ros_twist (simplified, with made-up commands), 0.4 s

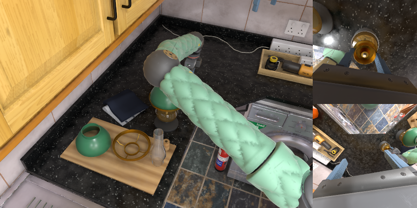R 688 -277 552, 0 0 -100, 0 100 0, 110. L 864 -67 158, 0 0 -100, 53 -85 0, 61. Base. Camera 53 752 1027, 58 -43 -69, -59 -81 1

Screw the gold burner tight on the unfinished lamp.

right_twist: {linear: {x: 0.000, y: 0.000, z: 0.000}, angular: {x: 0.00, y: 0.00, z: 0.00}}
right_gripper: {position: 0.110}
left_twist: {linear: {x: -0.001, y: 0.000, z: -0.002}, angular: {x: 0.00, y: 0.00, z: -0.71}}
left_gripper: {position: 0.051}
cmd_vel: {linear: {x: 0.000, y: 0.000}, angular: {z: 0.000}}
